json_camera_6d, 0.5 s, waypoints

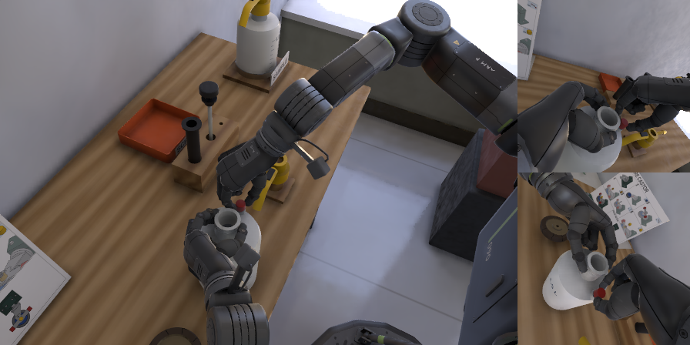R -35 57 760, -7 62 78, -92 26 -29, 6, tips 15 31 124, 15 61 125, 6 43 74, -10 40 66, -21 39 59. L -56 89 724, 33 -37 87, 92 34 -21, 37, tips 15 -20 124, 23 -72 125, 6 -74 125, -10 -43 56, -22 -42 51. Base. Camera 821, 6 -63 -78
{"right": {"position": [-0.035, 0.057, 0.760], "rotation": [0.379, 0.740, -0.555, -0.922, 0.256, -0.289], "gripper": 0.006, "thumb": [0.015, 0.031, 0.124], "index": [0.015, 0.061, 0.125], "middle": [0.006, 0.043, 0.074], "ring": [-0.010, 0.040, 0.066], "little": [-0.021, 0.039, 0.059]}, "left": {"position": [-0.056, 0.089, 0.724], "rotation": [0.221, -0.864, -0.453, 0.917, 0.343, -0.206], "gripper": 0.037, "thumb": [0.015, -0.020, 0.124], "index": [0.023, -0.072, 0.125], "middle": [0.006, -0.074, 0.125], "ring": [-0.010, -0.043, 0.056], "little": [-0.022, -0.042, 0.051]}, "base": [0.000, 0.000, 0.000]}

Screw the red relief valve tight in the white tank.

{"right": {"position": [-0.034, 0.058, 0.760], "rotation": [-0.237, 0.749, -0.619, -0.969, -0.225, 0.099], "gripper": 0.000, "thumb": [0.017, 0.048, 0.119], "index": [0.018, 0.045, 0.119], "middle": [0.006, 0.043, 0.068], "ring": [-0.010, 0.040, 0.060], "little": [-0.020, 0.040, 0.054]}, "left": {"position": [-0.056, 0.090, 0.724], "rotation": [0.221, -0.864, -0.453, 0.916, 0.343, -0.207], "gripper": 0.023, "thumb": [0.018, -0.056, 0.112], "index": [0.022, -0.054, 0.120], "middle": [0.005, -0.055, 0.118], "ring": [-0.010, -0.043, 0.056], "little": [-0.021, -0.041, 0.052]}, "base": [0.000, 0.000, 0.000]}
